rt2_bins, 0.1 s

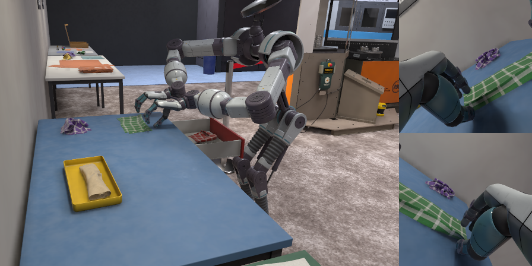R 766 -122 889, 57 -7 -82, 82 0 57, 29, tips 22 33 153, 30 82 154, 6 83 155. L 761 92 890, 57 1 -82, -82 -1 -57, 29, tips 21 -33 154, 30 -83 155, 6 -82 155. Base. Camera 1183 1773 1433, -36 -87 -33, -93 37 4

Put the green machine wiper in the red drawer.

0 124 128 128 130 127 128 193 128 128 128 128 128 128 128 128 128 124 128 128 128 128 128 194 128 128 128 128 128 128 128 128 128 128 128 128
